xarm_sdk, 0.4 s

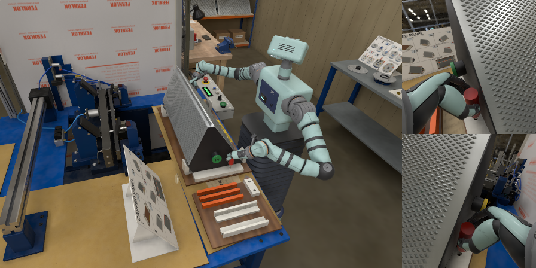R 373 -477 1018, -1 54 -84, 100 1 0, 22, tips 13 22 104, 18 56 105, 4 57 104. L 369 213 1015, -1 -57 -82, -100 0 1, 23, tips 13 -22 104, 17 -57 105, 3 -58 105. Base. Camera 903 1128 1984, -28 -73 -62, -95 32 5
right.set_servo_cartesian([372.5, -476.9, 1018.3, -179.8, -32.5, 90.4])
right.set_gripper_position(235)
right.move_thumb(12.9, 21.8, 104.1)
right.move_index(18.0, 56.2, 105.0)
right.move_middle(4.0, 57.1, 104.5)
left.set_servo_cartesian([368.6, 213.4, 1014.8, 179.3, -35.0, -89.4])
left.set_gripper_position(239)
left.move_thumb(12.6, -22.1, 104.1)
left.move_index(17.4, -57.0, 105.1)
left.move_middle(3.3, -57.8, 104.9)
base.move(0.0, 0.0, 0.0)

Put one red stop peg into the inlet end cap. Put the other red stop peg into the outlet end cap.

right.set_servo_cartesian([373.0, -475.7, 1017.5, -179.8, -32.4, 90.4])
right.set_gripper_position(77)
right.move_thumb(14.0, 30.0, 102.1)
right.move_index(17.7, 51.4, 103.9)
right.move_middle(4.1, 53.4, 103.2)
left.set_servo_cartesian([369.0, 214.4, 1013.4, 179.3, -35.0, -89.5])
left.set_gripper_position(81)
left.move_thumb(13.3, -30.8, 102.1)
left.move_index(17.7, -51.6, 104.2)
left.move_middle(3.5, -54.3, 104.1)
base.move(0.1, -0.1, 0.0)
